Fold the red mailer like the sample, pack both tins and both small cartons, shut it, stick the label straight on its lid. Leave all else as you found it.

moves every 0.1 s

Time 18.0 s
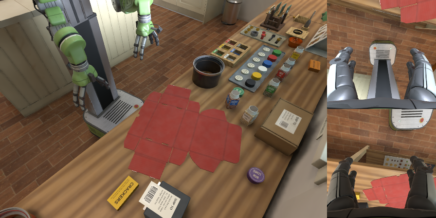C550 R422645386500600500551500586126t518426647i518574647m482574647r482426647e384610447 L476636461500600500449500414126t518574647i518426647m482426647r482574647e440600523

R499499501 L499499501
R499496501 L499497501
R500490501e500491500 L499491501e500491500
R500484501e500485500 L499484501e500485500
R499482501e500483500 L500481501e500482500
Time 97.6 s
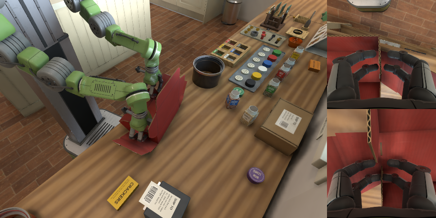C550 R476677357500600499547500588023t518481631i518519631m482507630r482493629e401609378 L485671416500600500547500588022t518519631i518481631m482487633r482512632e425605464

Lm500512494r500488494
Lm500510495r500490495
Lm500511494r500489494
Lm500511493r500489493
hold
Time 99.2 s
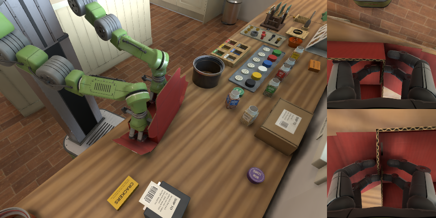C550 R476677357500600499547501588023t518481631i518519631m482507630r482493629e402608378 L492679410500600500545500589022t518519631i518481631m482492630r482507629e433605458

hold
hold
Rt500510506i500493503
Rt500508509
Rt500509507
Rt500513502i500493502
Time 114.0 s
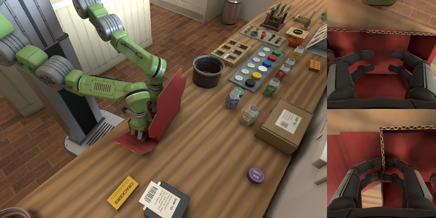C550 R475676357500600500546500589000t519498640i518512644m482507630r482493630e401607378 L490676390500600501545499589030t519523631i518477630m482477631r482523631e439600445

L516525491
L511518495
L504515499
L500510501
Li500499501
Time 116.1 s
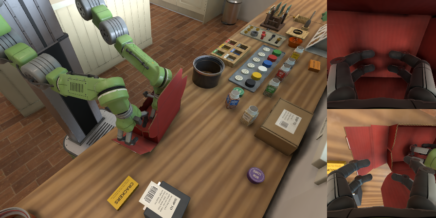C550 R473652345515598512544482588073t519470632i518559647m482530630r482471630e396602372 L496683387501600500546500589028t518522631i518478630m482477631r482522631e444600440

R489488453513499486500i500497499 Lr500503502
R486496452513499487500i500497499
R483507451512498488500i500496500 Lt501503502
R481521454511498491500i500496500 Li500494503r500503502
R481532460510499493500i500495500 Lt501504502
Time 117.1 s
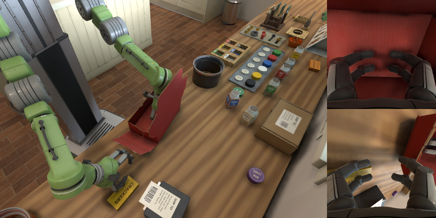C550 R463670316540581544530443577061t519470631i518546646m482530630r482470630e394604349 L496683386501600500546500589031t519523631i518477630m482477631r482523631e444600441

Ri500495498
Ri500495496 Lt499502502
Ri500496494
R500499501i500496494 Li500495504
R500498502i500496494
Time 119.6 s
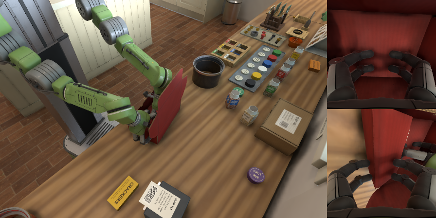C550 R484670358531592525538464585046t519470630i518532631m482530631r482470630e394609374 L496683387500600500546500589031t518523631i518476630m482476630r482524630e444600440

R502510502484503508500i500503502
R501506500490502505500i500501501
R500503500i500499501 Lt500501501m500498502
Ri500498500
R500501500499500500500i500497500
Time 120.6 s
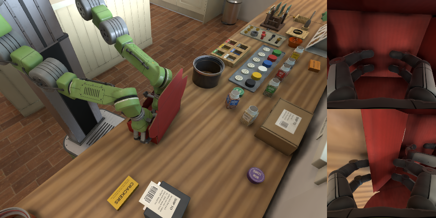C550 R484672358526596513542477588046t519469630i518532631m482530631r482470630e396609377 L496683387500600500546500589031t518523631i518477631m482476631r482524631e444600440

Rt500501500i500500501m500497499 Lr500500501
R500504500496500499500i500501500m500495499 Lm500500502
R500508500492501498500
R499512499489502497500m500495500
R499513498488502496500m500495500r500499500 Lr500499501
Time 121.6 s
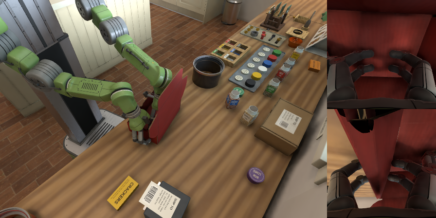C550 R483679355537592484545497589037t519474629i518527629m482521629r482475629e386615383 L496683387501600500546500589031t519523631i518477631m482476631r482524631e444600440

R499501497496502498500t500503500i500496499m500495499r500504500
R499501497497502499500t500503500i500495499m500494499r500504499 Lr500499500
R499500498497501500500t500504499i500494499m500493498r500505499
R499500498t500505499i500493499m500492498r500506499
Rt500505499i500492498m500490497r500506499 Li500497503r500499501
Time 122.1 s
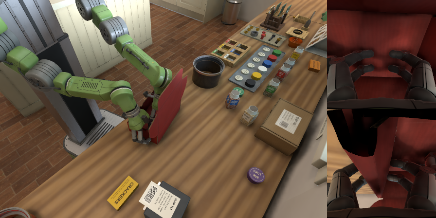C550 R483679355538590480547500588028t519480629i518525629m482519630r482482628e385616384 L496683386500600499546500589031t519523630i518477631m482476631r482523630e444600440

R499499497i500491497m500489496r500505498
R499497496t500503499i500491496m500489495r500504498 Lm500502501
R499495496i500490496m500488495r500505498
R498494497t500503498r500506497 Lt499501501i500498503
R499495498i500491497m500489495r500507496
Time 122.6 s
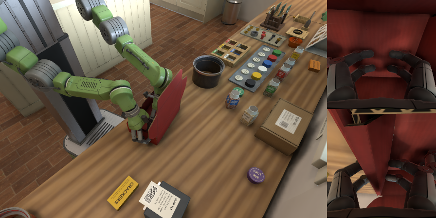C550 R483677354537591480547500588022t519483628i518521628m482516629r482482628e384616384 L496683386500600499546500589030t519522630i518477630m482479630r482521630e444600440

Rt500504498r500509496 Lm500499501r500502501
R500499499i500491497m500490495r500509495 L497510505501500500500m500498501
R500500499t499505497m500489494r500510494 Lr500503501
R500502500t499506496i500491496r500511493 Lt500502501m500497501
R500504500i500490496m500488494r500512493
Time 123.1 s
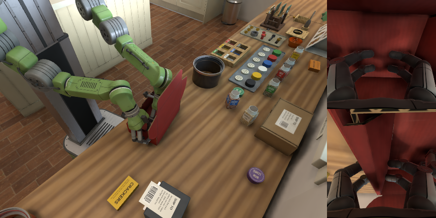C550 R483677354538590480547500588021t518483628i518520628m482515629r482482628e384616384 L496683386500600499546500589029t518522630i518477630m482479630r482522630e444600440

Rt500507496i500489496 Lm500497502r500503502
R499504500i500489496m500487494r500513493 Lt500502502
Ri500488496m500486493r500514492 Lm500496502r500504502
Rt501508495i500488495r500515491 Li500497504
Rt501509495i500487495m500485492 Lt500503502
Rm500485492r500516490 Lm500495502r500504502
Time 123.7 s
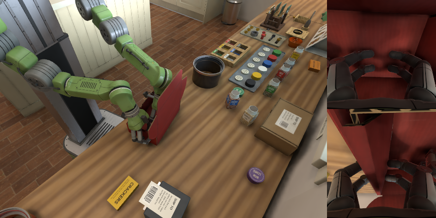C550 R483677353538590480547500588020t519483628i518519627m482514628r482483628e384616384 L496683386500600500546500589030t518522630i518477630m482478630r482522630e444600440

Rt499509495i500487495m500485492r500517490 Lr500504502
R499502501500500501500t499509495m500485493r500517490
R500499502t499509495m500486493r500517490 Lr500504502
R500497503t500508495r500516489 Lt501503502i500496504
R501495503i500496498m500488494 Lm500495503r500504503
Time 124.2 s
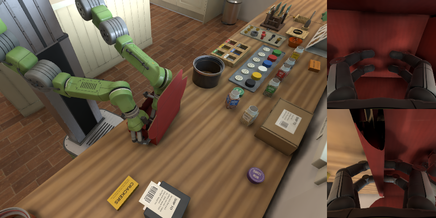C550 R482678353537591480547500588006t518487626i518509625m482509626r482487626e384616384 L496683386500600500546500589030t518523630i518478630m482477630r482523630e444600440

R502494503t501507495m500488493r500515489
Ri500495498m500487493r500516489
R502498503 Lt500501502i500495504
R502502503r500516488 Li500494504
R502502503t499507495
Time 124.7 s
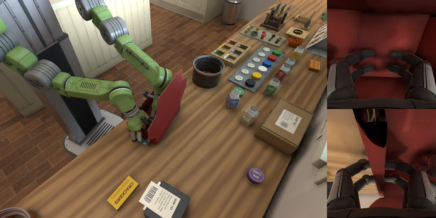C550 R482678353537591480547501588006t519488626i518510625m482509627r482487626e384616384 L496683386501600500546500589030t519524631i518478630m482476631r482523631e444600441

Ri500496498 Li500494504
Lm500497502r500503502
hold
Rm500499501r500505498
Rm500512506r500490503 Lt499501501i500493504
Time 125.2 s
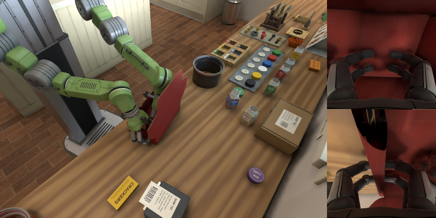C550 R482678353537591480547501588006t518488626i518510625m482509627r482487626e384616384 L496683387501600500546500589030t519523631i518478630m482476631r482523631e444600440

Rr500488506
Rm500513506r500487506
Rm500506504r500496504 Lm500498502
Rm500502504r500501504
Rm500500503 Lt500500501r500502502
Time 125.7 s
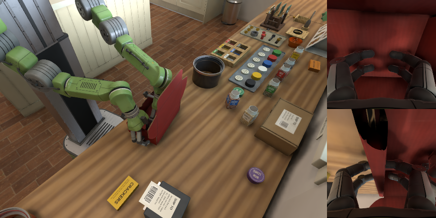C550 R482678353537591480547501588006t518488626i518510625m482522635r482477633e385616384 L496683387501600500546500589030t518523631i518478630m482476631r482523631e444600440

Rm500501503r500501503 Li500492504
hold
hold
R501501503497500494500
R501501503494500488500 Lm500499502
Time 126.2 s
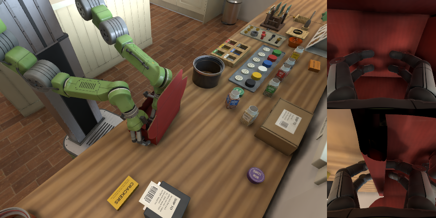C550 R482678353542588477547501588006t518487625i518510625m482524638r482477636e383616384 L496683387501600500546500589030t518523631i518477630m482476631r482523631e444600441

R500501504492500485500
R500502504492500485500
R500504504493500486500 Lt501500501i500492504
R500508504494500487500
R500513503494500489500 Lm500500502
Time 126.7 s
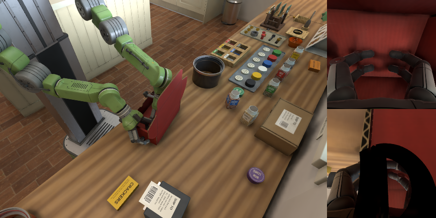C550 R482677353561572467547501588006t518487625i518510625m482524638r482477636e371621387 L496683387501600500546500589029t519523631i518477631m482476631r482523631e444600440

R499517504496500491500 Lt500501501
R499519504497500494500
Rm500503503r500497503 L497510503
Li500492504
Rr500497503
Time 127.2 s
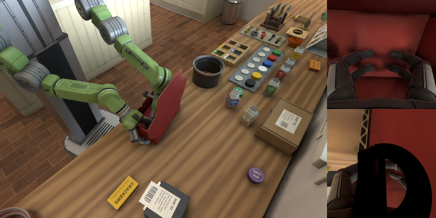C550 R483677353562571468546501589007t518486625i518508625m482526641r482475639e370621388 L496683387501600500546500589031t519523631i518477631m482477631r482524631e444600440

Rt500495506i500506506m500511497r500490497 Lr500501501
Rm500504490r500496492
Rm500500490r500501492 Lt499500500
Rt500498501m500494493r500506495 Lr500501501
Rt500496499i500509500m500502499r500497499 Lm500499501r500501501
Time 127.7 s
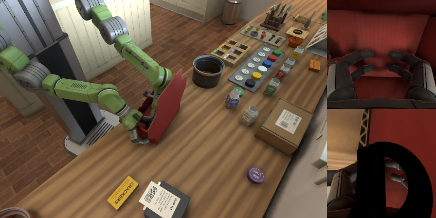C550 R483677354563571468544501590017t518481631i518514631m482528631r482473631e370621388 L496683387501600499546500589031t518523631i518476631m482477631r482524631e444600440

Rt500496500i500509500m500495500r500504500
Ri500508500
Rr500505499
Li500493504r500500501
Lt501500500
hold
R497516501
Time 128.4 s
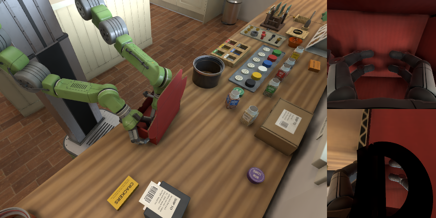C550 R483677354563571468544501590030t518477631i518523631m482523631r482477630e370621388 L496683387501600499546500589031t518523630i518476631m482477631r482523631e444600440

R497502501
R497486501498504496500 Li500494504m500499501
R497471499500503501500
R498464500504502508500
R497473502507501514500e520490496
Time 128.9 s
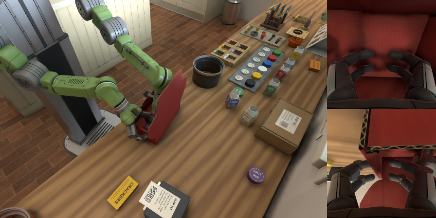C550 R481668354558575469547500588030t518477631i518523631m482523631r482477630e370619388 L496683387500600499546500589031t519523630i518476630m482477631r482523630e444600441

R497483503508500517500e526491494 Lt500501500
R496488503509500518500
R496490503510500518500 Lt499501501m500500501
R495490502511500518500
R494490500511500517500 Li500495505
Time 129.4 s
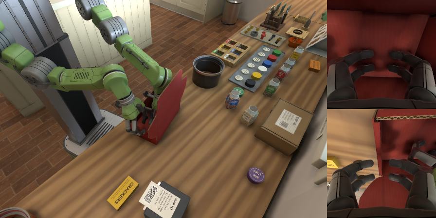C550 R478662356532593482547500588030t518477631i518523631m482523631r482477630e384613384 L496683387500600499546500589031t518523630i518476630m482477631r482523630e444600441

R490491494512499516500
R486493488514498515500
R484494485515499514500 Lr500500501
R484495486515499513500
R490497491510499508500
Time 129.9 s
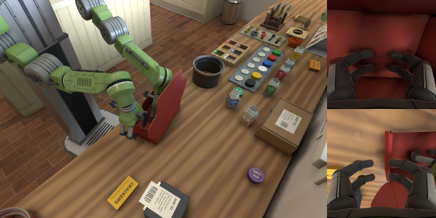C550 R471659351508600506547492588030t518477631i518523631m482523631r482477630e395604376 L496683387500600500546500589031t518523631i518476631m482477631r482523631e444600441

Li500495504
R499501500500500501500 Lt501500501
R500500501 Lr500499501
hold
R501500499501500500500 L497507503t500504501i500492504m500496501r500503501
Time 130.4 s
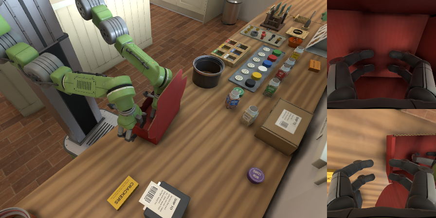C550 R469658350505600509547490588030t518477631i518523631m482523631r482477630e396603375 L496683387500600500546500589031t519523631i518476631m482477631r482523631e444600441

R499502490507500497500 L497492503t500511501i500485504m500490501r500510501
R498503480513500493500 L497476502t500518506i500476510m500481508r500518509
R496502475517501491500 L494475494t500516510i500472514m500480514r500520514
R496501475517502490500 L489487488t500517514i500485511m500484513r500517513
R498501477516505491500 L486497486500501500500t500514510i500490506m500485508r500515508
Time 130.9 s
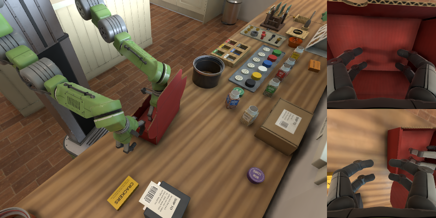C550 R469659341516594530546466582030t518477631i518523631m482523631r482477630e396602367 L493676385500600500546500589080t519543641i518447645m482455643r482545644e442598441

R502501479515508492500 L488498485t500513505m500489503r500511503
R505501480514510493500 L489498485500501500500m500493501
R507502481513510493500 L490500486i500499500
R513501480513511492500 L492508492t500501500
R522500480511510492500 L496515498
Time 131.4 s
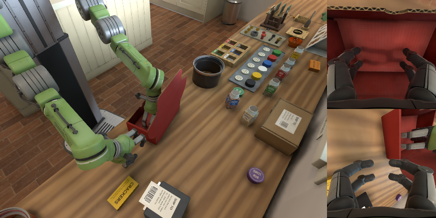C550 R473660331534580549551440562030t518477631i518523631m482523631r482477630e398600355 L488677377500600501547499588096t519556647i518444647m482445647r482556647e441597436

R535500483508508493500 L499517501
R545501491504505493500 L500514501
R544502512501499495500 L499514503
R536503529500494498500 L499514504m500499500
R522503526499494500500 Li500499501r500498501
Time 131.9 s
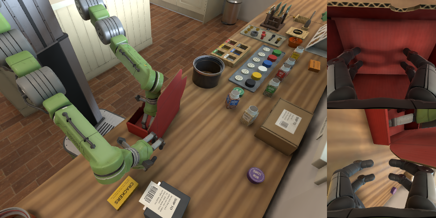C550 R492660332543572555547431555030t518477631i518523631m482523631r482477630e411595347 L488679377501600499547500588096t519557647i518445646m482445646r482557646e442598436

Lm500498500
R502501502 L499514504t499499500i500499501
Li500499501r500498501
R499501500501501500500 Lm500498501
R491501502504502504500
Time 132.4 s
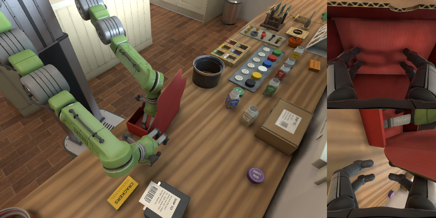C550 R494660334542572555546431556030t518477631i518523631m482523631r482477630e412595348 L488679377501600499547500588096t518556646i518444646m482444646r482557646e442598436

R481502505506504508500
R477502509506508507500 Lr500498502
R478502514504512504500
R482502520502513502500 Li500499502
R487501524501513501500
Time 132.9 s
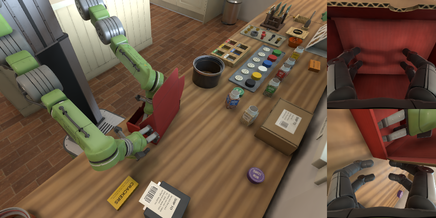C550 R484661340544572554560432542030t518477631i518523631m482523631r482477630e401601356 L488679377501600499547500588095t518556646i518444646m482445647r482557646e442598436

R494501527500512500500 Lr500497501
R499501527500510499500 Lt501500500i500498501
R502501519500506500500
R503501508500502500500
hold
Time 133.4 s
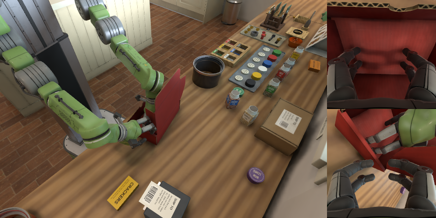C550 R482660349552572547566432532029t518477631i518521630m482523631r482477630e391606368 L488679377500600499547501588096t519556646i518444647m482443647r482557646e442598436

Ri500502501 Li500498501r500497502
R501501498t500497500i500506501m500503500r500497501 Lt500497500i500501500m500501499r500495501
R498500485499495500500t500491500i500513500m500508499r500491500 Lt500492500i500507500m500507499r500490500
R494499470498492500500t500488505i500521508m500514507r500486508 L498511504t500489500i500512500m500511500r500487500
R490497461497492501500t500487511i500527515m500517514r500483514 L496493508i500514499m500513500r500486499
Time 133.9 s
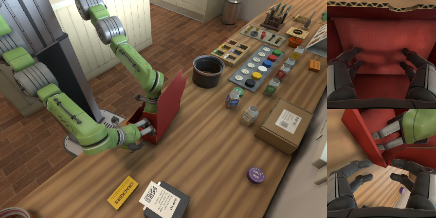C550 R481660343550572549563431537047t518469632i518532632m482530632r482470632e393605363 L488679377501600499547500588093t519553646i518444646m482445646r482554646e442598436

R484496464495494502500t500482514i500525515m500517514r500483514 L493473514t500490499i500514498m500514496r500486495
R477491482492493504500t500482511m500517509r500483509e501496491 L492453519t500495498i500512492m500513492r500487489e486496521
R471487501488491506500t500484505m500513503r500487503e491498510 L491448526t500497497i500512485m500513485r500487486e492498513
R468486512487490507500i500501500m500509501 L500458536497500502500t500497496i500512488m500511488r500489490
R470488514487490508500i500499500r500496500 L513471544494500503500t500494492i500511492m500510492r500490494
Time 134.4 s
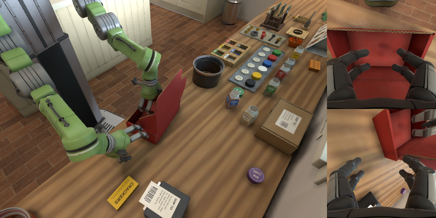C550 R469656335537582544561443555096t518445647i518557647m482554646r482446646e391602362 L486660387500600499547501588058t519541643i518468633m482468633r482531632e435597447

R474491514487490508500 L523485550493500505500t500489487i500509497m500509497r500492498
R479493514487490508500 L529492550493500505500t500489489i500503499m500504499
R487496516487491508500 L531497550491500505500t500492494i500504500m500504500
R494498520487491508500 L531498548489499506500t500495498
R497499522487491508500 L531500538487496507500t500495500
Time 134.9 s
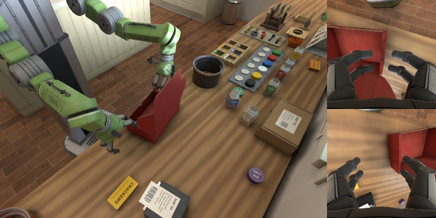C550 R459654341521593529557464574096t518444647i518556647m482556647r482444647e386602372 L498656409492598485546517587037t519528631i518475631m482475631r482523630e438598461

R499499524487491508500 L530502527486494507500t500505503r500499500
R510500533489494506500e502501508 L529505517485493508500t500497500m500501500r500500501e527494510
R524501543492496505500 L528506512485492508500r500500501
R530503549493497504500 L528506510485492508500r500501500
R531502550493497504500 L528506508485492508500r500500499
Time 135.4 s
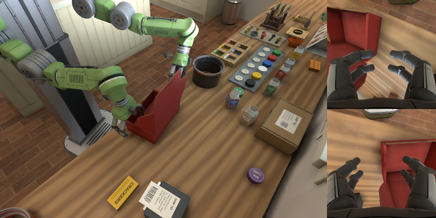C550 R466654360506599510551488585096t518444647i518556647m482556647r482444647e390602379 L515658420481587455530549582031t519524631i518477631m482477631r482523631e452595466

R530502549494497504500 L531506503485492506500
R530503548494497504500 L534505495486492505500
R530514541495498503500 L537503482489493502500
R531526531496499501500 L535501469492496499500
R529538518499499500500e518501505 L514500457495501498500e522497481
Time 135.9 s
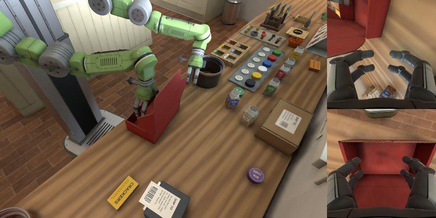C550 R483660382499600499547501588096t518444647i518556647m482556647r482444647e406599386 L533660414480573435516568571031t519523631i518477631m482477631r482523630e473590467

R524544506 L493501453498506498500
R515542498 L485501468500505499500
R508534496500500499500 L493497487
R501527497
R500519499
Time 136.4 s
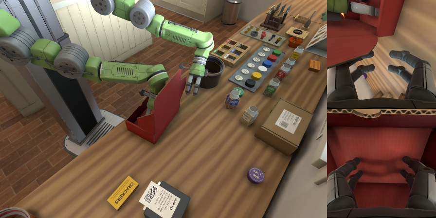C550 R491679384499600500547501588096t518444647i518556646m482556646r482444647e416601387 L531660401477572435521569569031t519523631i518477631m482477631r482523630e474591461

R497515498e500510499 Le502498499
hold
hold
Rt501500500i500501501
hold
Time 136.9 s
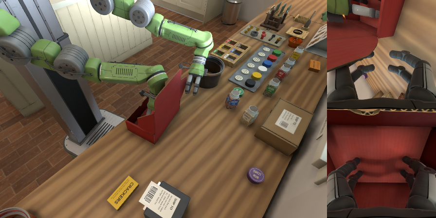C550 R491679384501600500547499588096t518444646i518556646m482556646r482443646e416602386 L530660402478572435521569569031t519523631i518477631m482477631r482523630e474590460

Rm500501501r500502501 L500500499
L501500498
Rr500502502
hold
hold
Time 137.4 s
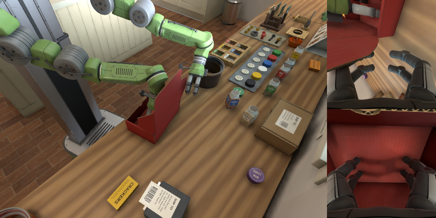C550 R491679384501600500546500589096t519444646i518556646m482556647r482443646e416602386 L531660401478572435521569569031t519523631i518477631m482477631r482523630e474590460

Ri500501501r500503501 L494501506502501505500
Rr500503501 L488502512503500510500
L482502514503495509500e483517509
L477503511502490506500e461533513
Ri500501502e501504500 L472502506501487503500e450534513
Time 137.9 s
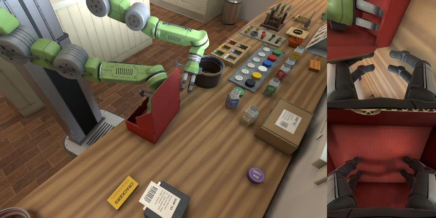C550 R491679384501600500546499589096t519444646i518556646m482556647r482443646e416602386 L523661407475572435507568573030t519523631i518477631m482477631r482523630e468596463

L471501500500487501500
L472501492499487500500
L476500487499489500500
Rm500502500r500504502 L485500489i500499500
Ri500502501
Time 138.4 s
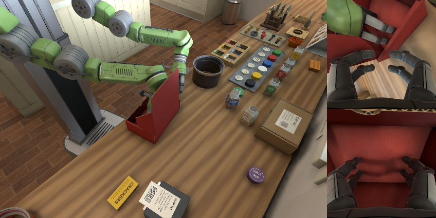C550 R491679384501600501546499589096t519444646i518556647m482556647r482443647e416602386 L512661404487571431494569572029t519523631i518479630m482477631r482523630e447605466

hold
Rm500500499 L501501498500500500500i500497500
Rr500504501 L502501500i500497501
Ri500502500 L511500510501504499500
Rr500505501 L522499521502508498500
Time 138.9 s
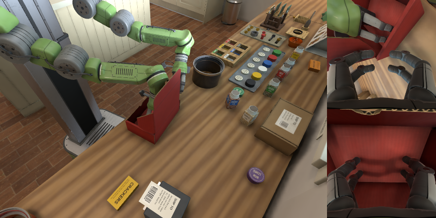C550 R491679383501600500546500589097t519444646i518556647m482556646r482444647e416602386 L514660407485572432497569573030t519523631i518477631m482477631r482523630e449605467

L527497529502508497500i500498501
R495511499 L524496532504506497500i500499500
R491495500500502501500m500499500 L512495528508506496500i500501500
R485476500500503501500 L498495522513508495500
R480458499500504500500i500499500r500501500 L489493518515509495500
